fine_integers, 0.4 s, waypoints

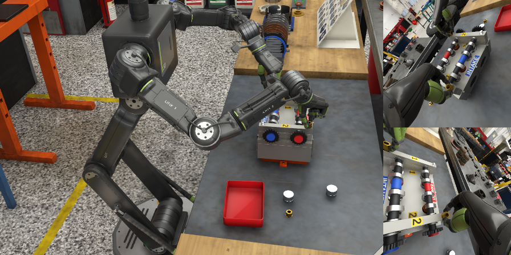R 596 -107 168, 0 0 -100, 60 80 0, 2, tips 11 35 123, 18 60 125, 7 43 65, -9 40 58, -21 40 53. L 448 109 168, -1 0 -100, -85 52 1, 2, tips 13 -35 124, 16 -61 125, 7 -44 66, -10 -40 58, -21 -40 53. Base. Camera 559 -1371 1026, -23 79 -57, 97 22 -7
59609,-10697,16776,9947,29775,-35,187,1057,3469,12288,1789,5969,12542,682,4343,6532,-944,4025,5806,-2116,3988,5269,44776,10934,16815,15358,-27350,-63,239,1307,-3510,12369,1550,-6108,12450,672,-4391,6608,-950,-3990,5838,-2123,-4004,5341,0,0,0

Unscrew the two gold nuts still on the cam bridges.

59814,-10937,16767,-1246,31351,14,0,1861,3859,12263,1563,5437,12337,682,4443,6332,-1040,4174,5627,-2131,4137,5105,44805,10757,16909,22629,-21840,-65,89,1293,-3386,12383,1551,-6216,12458,675,-4393,6606,-949,-3943,5781,-2137,-3959,5373,-5,2,-5
